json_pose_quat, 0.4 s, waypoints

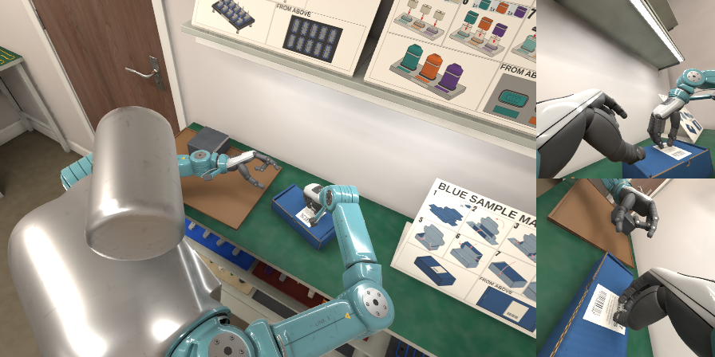R 571 -4 902, 16 -1 -99, 25 97 3, 15, tips 15 32 125, 21 64 126, 4 61 125. L 511 151 965, 33 -84 -42, -75 3 -66, 41, tips 15 -9 125, 15 -85 126, 6 -43 74. Base. Camera 37 -357 1741, 45 48 -75, 76 -65 3
{"right": {"position": [0.571, -0.004, 0.902], "rotation": [0.082, 0.125, 0.989, 0.006], "gripper": 0.015, "thumb": [0.015, 0.032, 0.125], "index": [0.021, 0.064, 0.126], "middle": [0.004, 0.061, 0.125]}, "left": {"position": [0.511, 0.151, 0.965], "rotation": [0.101, 0.454, -0.711, 0.527], "gripper": 0.041, "thumb": [0.015, -0.009, 0.125], "index": [0.015, -0.085, 0.126], "middle": [0.006, -0.043, 0.074]}, "base": [0.000, 0.000, 0.000]}

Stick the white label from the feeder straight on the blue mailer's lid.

{"right": {"position": [0.554, -0.007, 0.907], "rotation": [0.079, 0.124, 0.989, 0.002], "gripper": 0.012, "thumb": [0.016, 0.033, 0.125], "index": [0.021, 0.060, 0.125], "middle": [0.004, 0.062, 0.125]}, "left": {"position": [0.517, 0.173, 0.970], "rotation": [0.117, 0.436, -0.721, 0.525], "index": [0.015, -0.085, 0.125]}}
